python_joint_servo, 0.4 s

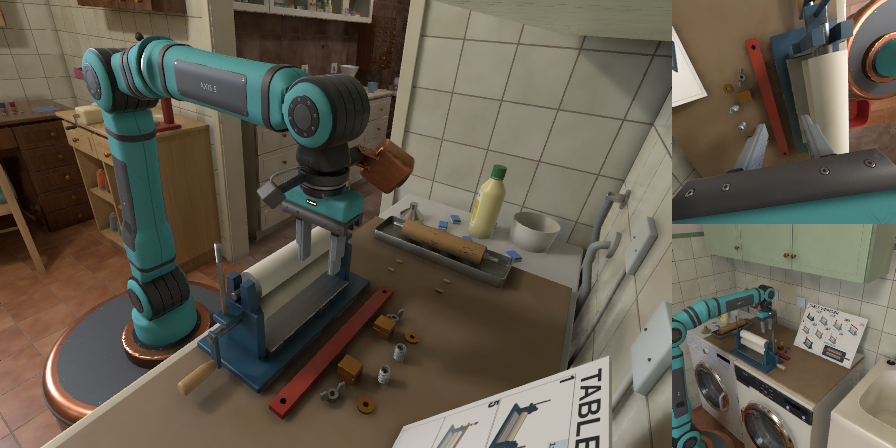R joints 32 1 90 0 89 -93, 574 -318 193, 0 1 -100, -87 49 1, 47. Base. Camera 626 -764 510, -6 87 -49, 99 10 7
arm.servo_j([0.559, 0.014, 1.574, 0.007, 1.558, -1.620])
arm.gripper.move(0.047)
base.move(0.000, 0.000, 0.000)

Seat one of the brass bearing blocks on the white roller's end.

arm.servo_j([0.586, 0.148, 1.563, 0.005, 1.433, -1.648])
